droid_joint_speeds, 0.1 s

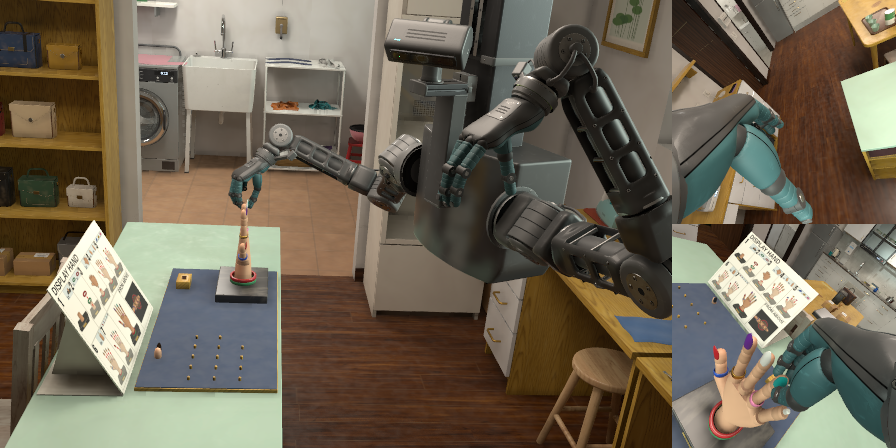R joints -38 45 69 98 86 -81 -38, 288 -683 273, 9 7 -99, 99 8 9, 11, tips 15 32 124, 23 59 125, 6 58 125, -10 42 60. L joints 127 80 -63 110 100 -115 32, 338 408 672, 0 0 -100, -100 0 0, 96, tips 15 12 123, 21 -106 124, 4 -106 125, -13 -107 122. Torso joints 419. Base. Camera 980 1189 980, -44 -83 -35, -89 45 7

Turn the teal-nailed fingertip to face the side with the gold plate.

[0.01, 0.00, 0.00, -0.01, 0.00, 0.01, 0.00, 1.00, 0.005, 0.022, -0.005, 0.000, -0.010, -0.004, 0.000, -0.016, -0.002, 0.000, 0.010, -0.018, 0.00, 0.00, 0.00, 0.00, 0.00, 0.00, 0.00, 0.00, 0.000, 0.000, 0.000, 0.000, 0.000, 0.000, 0.000, 0.000, 0.000, 0.000, 0.000, 0.000, 0.000, 0.000, 0.000, 0.00]
